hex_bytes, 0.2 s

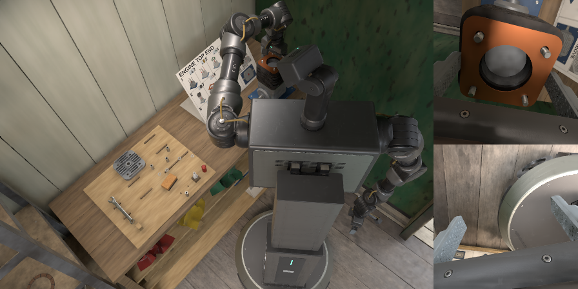R 517 1795 610, 0 100 0, -36 0 -93, 110. L 144 1245 1186, 0 100 1, -70 -1 71, 107. Base. Camera 2332, -8 85 52, 100 9 0

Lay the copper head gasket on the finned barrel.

80080080080080080000080180084B8008008000DF800800800
